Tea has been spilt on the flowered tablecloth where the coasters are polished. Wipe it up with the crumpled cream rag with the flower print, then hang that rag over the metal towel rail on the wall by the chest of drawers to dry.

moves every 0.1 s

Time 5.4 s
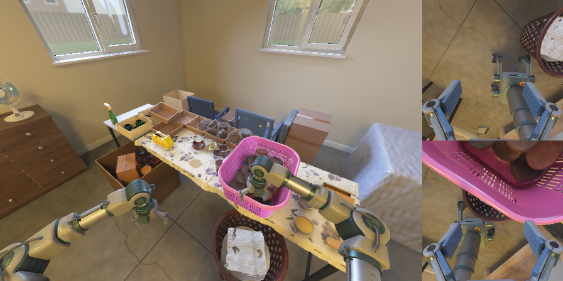C538 R546663342500600500600500504096e607620292 L436668319501600500600499504096e373625272 E497537

R500499499 L500499499
B500504499
B500515497
B501530494
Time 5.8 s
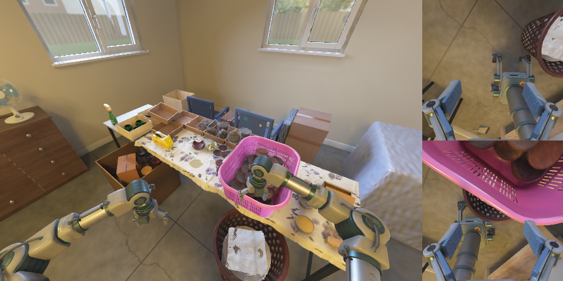C538 R545664342499600499600501504096e604620292 L434667319500600500600500504096e370625271 E497537

B502544492
B502554490
B502559489
B502559489
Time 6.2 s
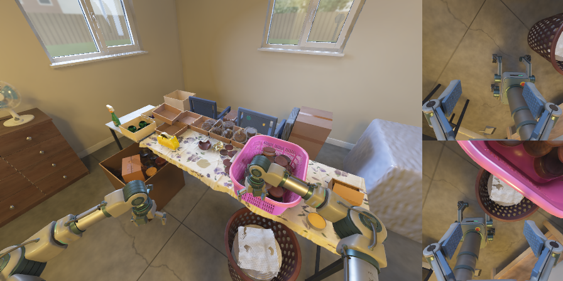C538 R544663342501600500600499504096e607620293 L433668319501600500600499505096e373626270 E497537

B501555489
B501546491
B501535493
B501521496
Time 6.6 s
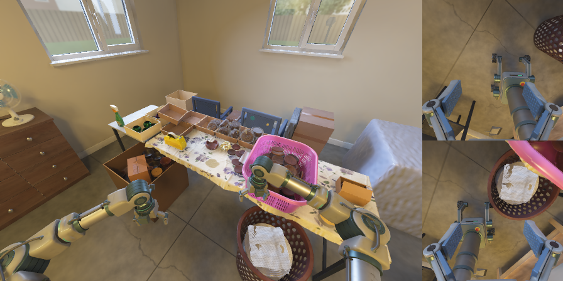C538 R549663343501600500600499504096e612620292 L438668319502600500600498504096e378625272 E497537

B501509498
B506506498
B513513495
B522525491
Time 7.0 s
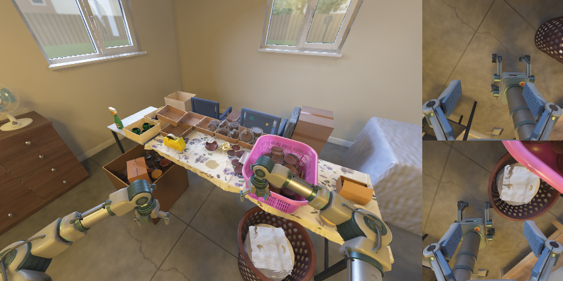C538 R546664343499600500600501504096e606620291 L436667320500600500600500504096e372625272 E497537

R492498501 B530535487
B537542485
L490501499 B541545484
B544545483
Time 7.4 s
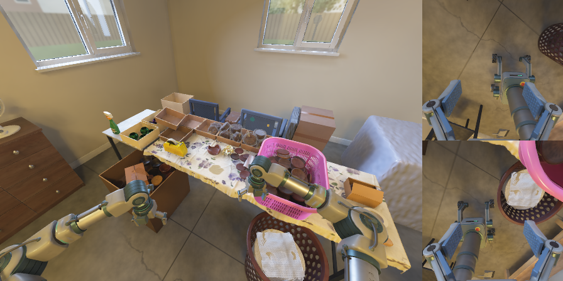C538 R545663343501600500600499504096e607620291 L434668319501600500600499505096e374626268 E497537

B544544482
B542541483
B538537485
B532532487
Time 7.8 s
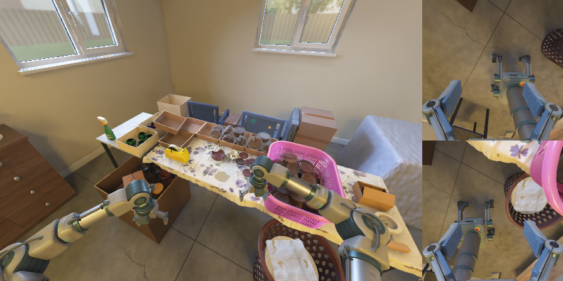C538 R547663342501600499600499504096e610620290 L437668319501600500600499504096e376625269 E497537

B524525490
B516517493
B507508497
B505503499
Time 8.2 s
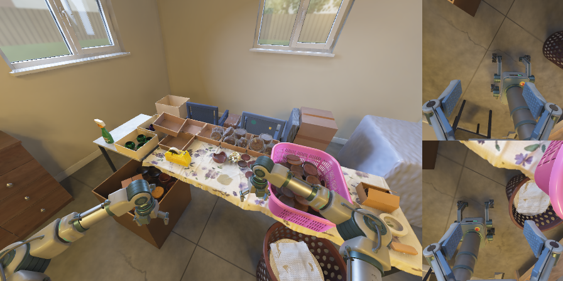C538 R549663342501600499600499504096e610620291 L438668319501600500600499504096e376625271 E497537

B511502499
B520505497
B529508494
B538511493
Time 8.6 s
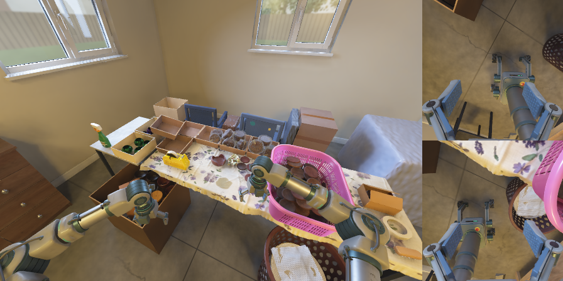C538 R546664343500600500600500504096e606620291 L435667319500600500600500504096e372625270 E497537

B546513492
B552514491
B558515489
B562515489
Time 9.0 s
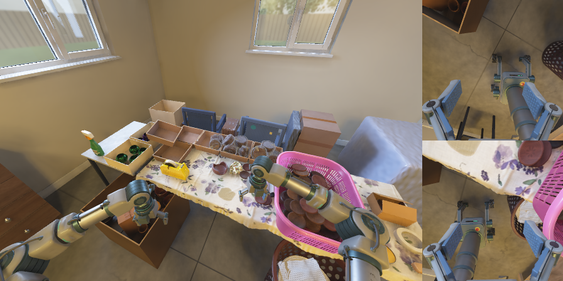C538 R546663343500600500600500504096e607620290 L436668319501600500600499504096e374626268 E497537

B565516488
B567517488
B567517488
B566517488
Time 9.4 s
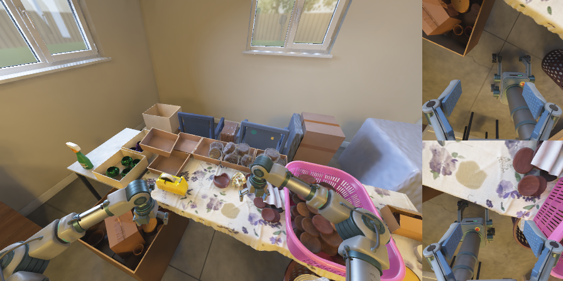C538 R546663342500600500600500504096e607620292 L436668319501600500600499504096e373625271 E497537

B564517489
B562516489
B557514490
B551513491
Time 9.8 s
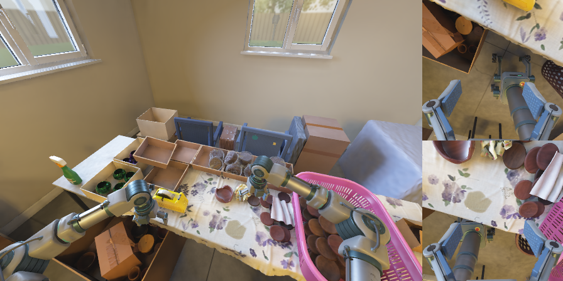C538 R547663342500600499600500504096e608620289 L436668319501600500600499504096e374625268 E497537

B544512492
B537510493
B529507495
B520505496
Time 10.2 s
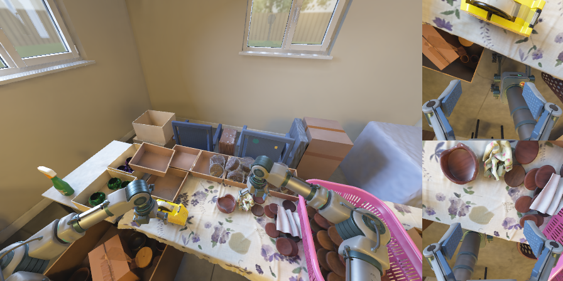C538 R547663342501600499600499504096e608620290 L437668318501600500600499504096e374625269 E497537

B511503498
hold
hold
hold
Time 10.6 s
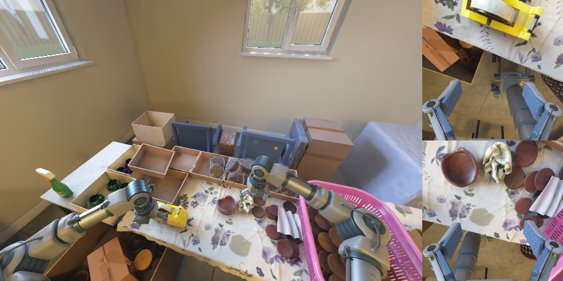C538 R547663342500600500600500504096e607620292 L436667319501600500600499504096e373625272 E497537

hold
hold
hold
hold
